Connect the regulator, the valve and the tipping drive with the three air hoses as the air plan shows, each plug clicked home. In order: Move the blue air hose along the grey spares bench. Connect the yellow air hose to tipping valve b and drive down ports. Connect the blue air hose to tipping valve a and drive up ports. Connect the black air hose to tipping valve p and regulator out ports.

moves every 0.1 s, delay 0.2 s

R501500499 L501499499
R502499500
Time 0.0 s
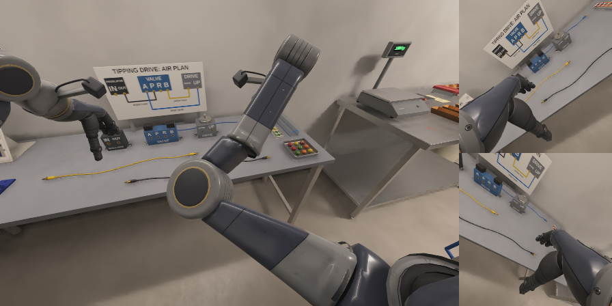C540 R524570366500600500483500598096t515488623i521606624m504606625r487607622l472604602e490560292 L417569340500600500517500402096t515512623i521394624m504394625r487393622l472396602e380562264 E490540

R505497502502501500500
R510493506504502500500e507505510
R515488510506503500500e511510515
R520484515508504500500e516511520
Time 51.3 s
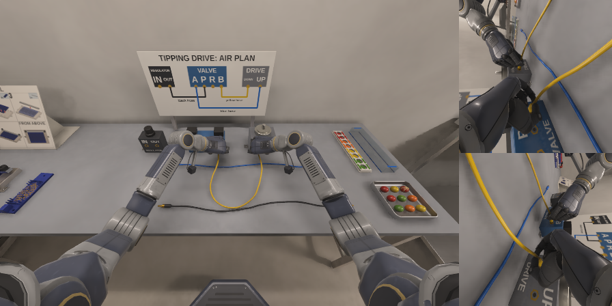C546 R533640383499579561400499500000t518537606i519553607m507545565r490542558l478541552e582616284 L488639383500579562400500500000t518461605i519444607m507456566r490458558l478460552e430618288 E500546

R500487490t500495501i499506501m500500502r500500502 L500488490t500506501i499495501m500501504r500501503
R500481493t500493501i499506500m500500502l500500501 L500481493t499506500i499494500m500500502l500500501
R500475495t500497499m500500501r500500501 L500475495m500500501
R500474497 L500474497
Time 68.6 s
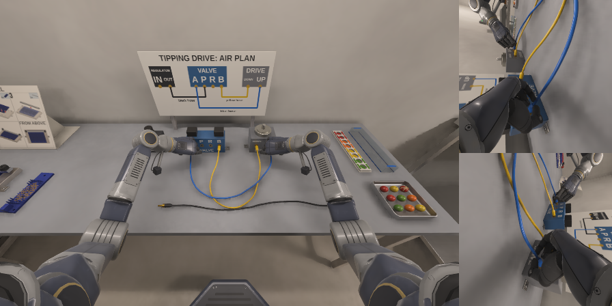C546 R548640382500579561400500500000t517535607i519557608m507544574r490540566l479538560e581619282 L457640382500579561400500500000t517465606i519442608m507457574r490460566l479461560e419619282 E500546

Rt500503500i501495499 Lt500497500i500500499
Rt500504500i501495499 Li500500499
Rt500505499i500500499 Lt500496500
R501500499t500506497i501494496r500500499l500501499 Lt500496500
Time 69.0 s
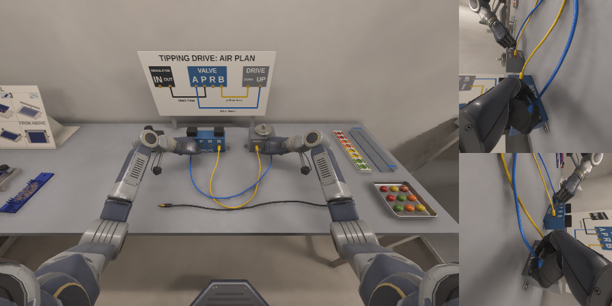C546 R548640382500579561400500500000t518535607i519553609m507544574r490540566l479539560e582619282 L457640382500579561400500500000t517463607i519444609m507457574r490460566l479461560e419619282 E500546

Rt502516490i503484489m500500497r500500497l500501498 Lt501497498i501505497
Rt504524482i506477481l501500497 Lt502490494i503512493m500500498r500500498l500500498
Rt504526480i506475479m500500497r500500497l501500497 Lt503484489i504518488m500500497r500500497
Rt504525481i506476480m500500497r500500497 Lt502482488i502519487m500500497l501500497
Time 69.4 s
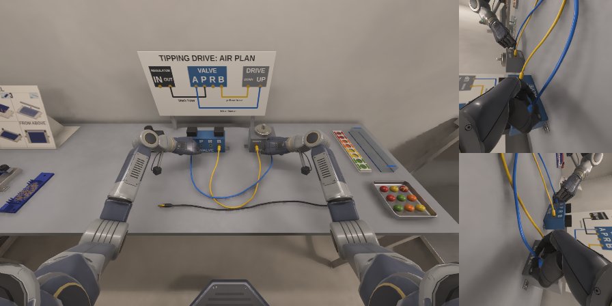C546 R548640382500579561400500500000t518537607i519553608m507544573r490540564l479539558e582619282 L457640382500579561400500500000t517461606i519443608m507457574r490460566l479461560e419619282 E500546

Rt504524483i506476482m500500497r500500497l501500497 Lt501486491i498514491m500500497r500500497
R499499499m500500497r500500497 L500499499t501489494i500512493m500500497r500500497l501499498
R499499501m500500497r500500497l500500498 L500499501m500500497l500500498
R500499503m500500497r500501497l500500498 L500499503m500500497r500500497l500500498
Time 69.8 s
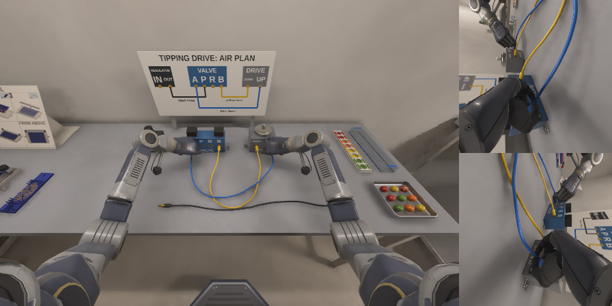C546 R548640382500579561400500500000t518538605i519553607m507544569r490540561l479539555e581619281 L457640382500579561400500500000t518461605i519445607m507457570r490460562l479461557e419619282 E500546

R500498506t503521486i505479485m500500497l500501498 L500498506m500500497l500500498
R501498509t502519488i504481487m500500497 L499498509t501487493i499513492m500500497r500499497l500499498
R502498512t502517490i504483489m500501498r499502499 L499498512t501485492i499515491m500500497l500499498
R502498515t502518490i504482489l500501500 L499498514t501483490i500517489r500499498l500499498
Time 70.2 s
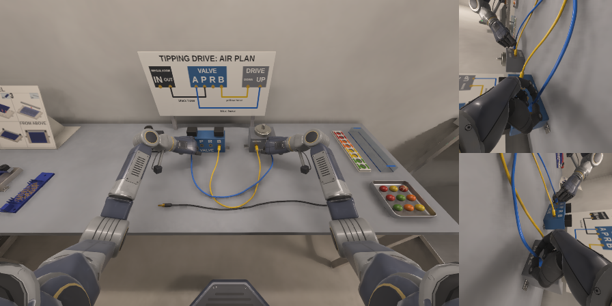C546 R547640384500579561400500499000t518538605i519552606m507544565r490540558l479540552e581618284 L457640384500579561400500500000t519461605i522445607m507457566r490460559l479460554e419618284 E500546

R502498516 L498498515t502481488i502519487m500499498r500499498l500499498
R503498516t502519490m500500501 L498499515t503479486i504521485
R503498514t502520490i504482489 L498498513t503477485i504523484m500499499r499499499
R503498514t502520490i504481489 L498498513i504522485m500499499r499498499
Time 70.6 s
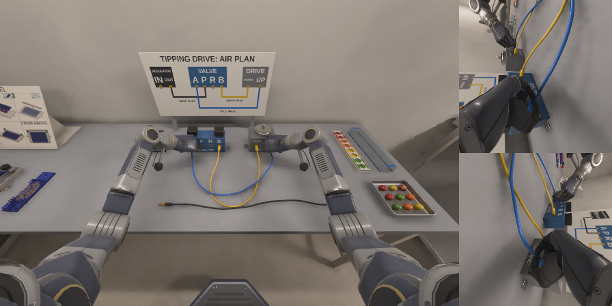C546 R548640387499580560400500499000t519537604i519552605m507545564r490542557l479541552e581617287 L457640387500580560400500501000t518461604i520445606m507456564r490459557l478459551e420616288 E500546

R503499515 L498498514i504522486
Rt502521489i504481488
R503500515i504480488m500500499 L498499514t503478487
Rt502522489
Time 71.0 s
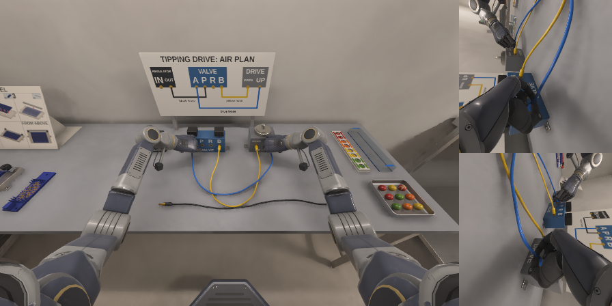C546 R548640388499580561400500499000t519537603i520552605m507545565r490542557l479541552e581616289 L457641388501580560400500501000t518461603i520445605m507455562r490457556l478458551e420616289 E500546

Rt502522489 L498499515
Rt502523488i504479487r500501499l500501499
hold
Rt502523487
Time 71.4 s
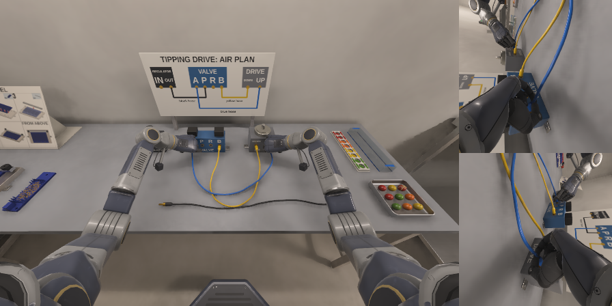C546 R548641388499579561400500499000t519537603i520552604m507545564r490542557l479541552e581616289 L457641389501580561400500501000t519460602i520445605m507455562r490457556l478458551e420616289 E500546

R502499514t502524487i504478486m500500499 L498498513
R502499509 L499498508
R501498503e505499497 L499497502
R501498498 L500497497
R501497494t503524486i505478485 L500497494
R501497494t503524485 L500497494
